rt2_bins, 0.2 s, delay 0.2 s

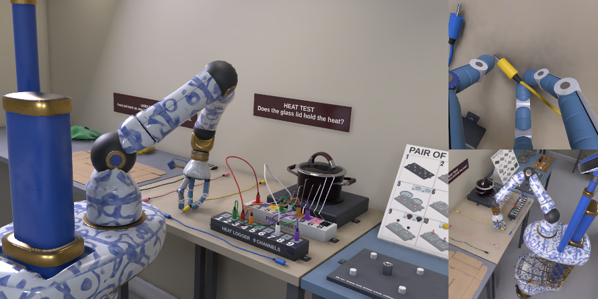R 439 11 22, -21 4 -98, 96 -18 -21, 26, tips 0 -46 148, 7 4 147, -8 4 147. Base. Camera -822 -814 590, 84 48 -24, 50 -87 4

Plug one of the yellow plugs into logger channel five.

0 129 129 131 136 172 129 209 128 128 128 128 128 128 128 128 128 128 128 128
